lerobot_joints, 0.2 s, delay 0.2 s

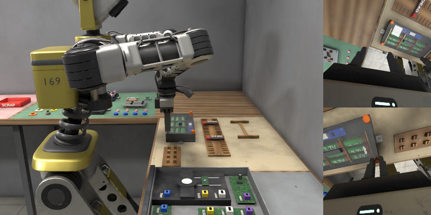R joints 97 -19 -110 90 -83 68 -66, 266 154 60, 0 0 -100, -13 -99 0, 13. L joints 88 97 -82 119 93 -96 23, 307 428 172, 0 0 -100, 1 -100 0, 60. Torso joints 375. Base. Camera 177 -937 449, 6 96 -27, 100 -7 -3
{"right_j1.pos": 97.1, "right_j2.pos": -19.0, "right_j3.pos": -110.2, "right_j4.pos": 90.4, "right_j5.pos": -82.9, "right_j6.pos": 67.7, "right_j7.pos": -65.9, "right_grip.pos": 12, "left_j1.pos": 87.9, "left_j2.pos": 96.6, "left_j3.pos": -81.6, "left_j4.pos": 119.3, "left_j5.pos": 93.3, "left_j6.pos": -95.6, "left_j7.pos": 23.1, "left_grip.pos": 55, "t1.pos": 374.8, "forward.pos": 0.0, "left.pos": 0.0, "turn_left.pos": 0.0}

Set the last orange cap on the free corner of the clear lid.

{"right_j1.pos": 96.2, "right_j2.pos": -19.4, "right_j3.pos": -111.3, "right_j4.pos": 90.0, "right_j5.pos": -83.7, "right_j6.pos": 66.8, "right_j7.pos": -65.8, "right_grip.pos": 0, "left_j1.pos": 87.9, "left_j2.pos": 96.6, "left_j3.pos": -81.6, "left_j4.pos": 119.3, "left_j5.pos": 93.3, "left_j6.pos": -95.6, "left_j7.pos": 23.1, "left_grip.pos": 55, "t1.pos": 374.8, "forward.pos": 0.1, "left.pos": 0.0, "turn_left.pos": 0.0}
